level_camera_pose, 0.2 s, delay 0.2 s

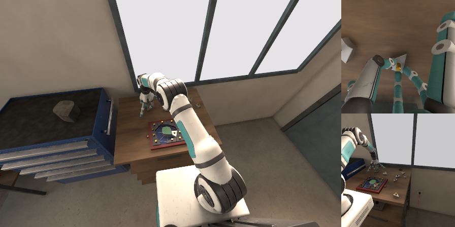R -173 764 676, 0 100 0, -77 0 63, 24, tips 0 -20 146, 113 -37 129, 11 16 147, -12 16 147, -112 -36 130. Base. Camera 804, 0 79 62, 100 0 0
R457691419500600500423500563024t500500500i500500500m500500500r500500500l500500500 B500500500

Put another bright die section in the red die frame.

R457691419500600500423500563012t500505500m496494499r503496500l498499498
